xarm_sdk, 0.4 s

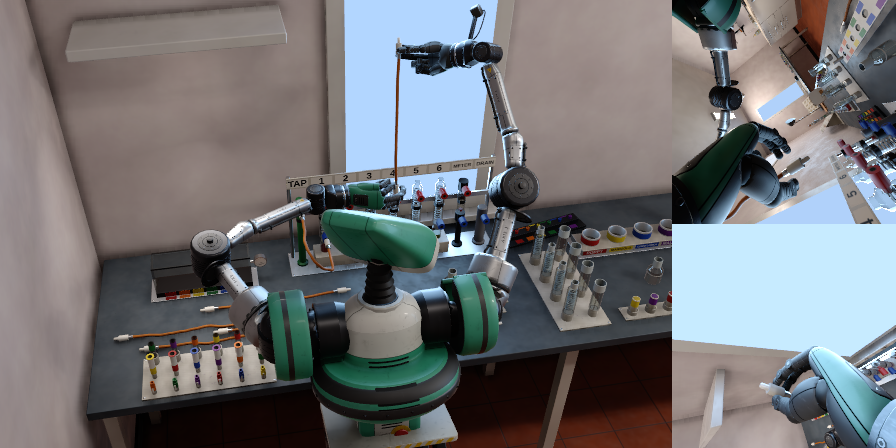R 620 -167 701, 18 98 3, 82 -14 -56, 9, tips 15 32 125, 25 56 126, 7 58 125, -10 43 56, -22 42 51. L 545 -137 340, 63 -77 -5, 77 63 -4, 37, tips 15 -21 124, 24 -73 125, 6 -73 125, -10 -40 66, -21 -40 59. Base. Camera -1066 272 1520, 78 -12 -62, -17 -99 -2
right.set_servo_cartesian([620.4, -166.7, 701.4, -86.5, -56.1, -13.6])
right.set_gripper_position(83)
right.move_thumb(15.3, 32.3, 124.5)
right.move_index(25.4, 55.8, 125.6)
right.move_middle(6.7, 57.5, 124.9)
right.move_ring(-9.9, 43.1, 56.1)
right.move_little(-21.7, 41.8, 51.1)
left.set_servo_cartesian([545.0, -137.2, 340.1, -141.6, 86.1, 167.8])
left.set_gripper_position(325)
left.move_thumb(15.2, -21.2, 124.1)
left.move_index(24.0, -72.9, 125.3)
left.move_middle(6.4, -72.9, 124.9)
left.move_ring(-9.7, -39.9, 65.8)
left.move_little(-21.0, -39.6, 59.2)
base.move(0.0, 0.0, 0.0)

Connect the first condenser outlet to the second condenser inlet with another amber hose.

right.set_servo_cartesian([620.3, -166.8, 701.4, -86.5, -56.1, -13.6])
right.set_gripper_position(0)
right.move_thumb(21.8, 53.5, 117.4)
right.move_index(20.6, 40.2, 118.8)
right.move_middle(5.7, 51.5, 121.9)
right.move_ring(-10.1, 42.6, 55.6)
right.move_little(-21.4, 41.8, 51.1)
left.set_servo_cartesian([551.0, -144.6, 340.1, -141.7, 86.0, 167.6])
left.set_gripper_position(326)
left.move_thumb(15.4, -21.1, 124.1)
left.move_index(23.9, -72.5, 125.3)
left.move_middle(6.4, -72.5, 124.9)
left.move_ring(-9.8, -39.9, 65.8)
left.move_little(-20.8, -39.6, 59.3)
base.move(0.2, 0.0, 0.0)
